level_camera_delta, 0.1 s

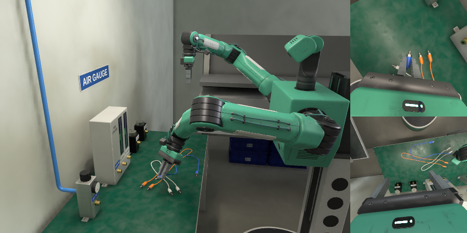R 74 290 1390, 0 100 0, -12 0 -99, 110. L -56 644 1025, -41 86 -32, -61 1 79, 12. Camera 734, 0 34 94, 100 -1 0

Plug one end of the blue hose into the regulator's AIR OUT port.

R500500500500500500500 L460500453501524501488
